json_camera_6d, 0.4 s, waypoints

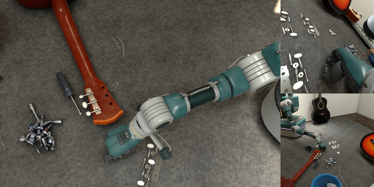R -61 190 1030, -8 46 89, -91 33 -25, 7, tips 17 31 106, 18 63 108, 7 43 75, -10 40 66, -21 39 59. Camera 1004, 8 -46 -88
{"arm": {"position": [-0.061, 0.190, 1.030], "rotation": [0.408, 0.825, -0.390, -0.910, 0.330, -0.252], "gripper": 0.007, "thumb": [0.017, 0.031, 0.106], "index": [0.018, 0.063, 0.108], "middle": [0.007, 0.043, 0.075], "ring": [-0.010, 0.040, 0.066], "little": [-0.021, 0.039, 0.059]}}

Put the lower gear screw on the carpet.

{"arm": {"position": [-0.062, 0.194, 1.037], "rotation": [0.408, 0.825, -0.390, -0.910, 0.330, -0.252], "gripper": 0.008, "thumb": [0.017, 0.031, 0.106], "index": [0.018, 0.064, 0.107], "middle": [0.007, 0.043, 0.075], "ring": [-0.010, 0.040, 0.066], "little": [-0.021, 0.040, 0.059]}}
